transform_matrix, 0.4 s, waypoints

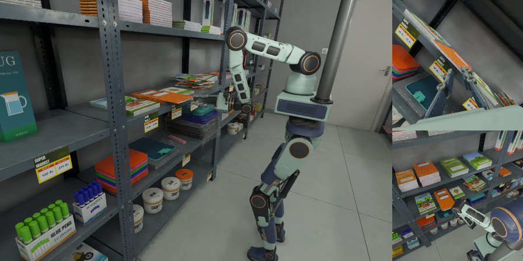R 523 162 963, 96 29 -1, 16 -49 86, 24. Base. Camera -66 1200 1263, 45 -81 -38, -86 -51 5
matrix: -0.250 0.156 0.956 0.523 0.822 -0.488 0.294 0.162 0.512 0.859 -0.006 0.963; gripper: 0.024
base: 0.000 0.000 0.000

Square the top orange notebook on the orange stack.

matrix: -0.053 0.302 0.952 0.524 0.164 -0.938 0.306 0.163 0.985 0.172 0.001 0.965
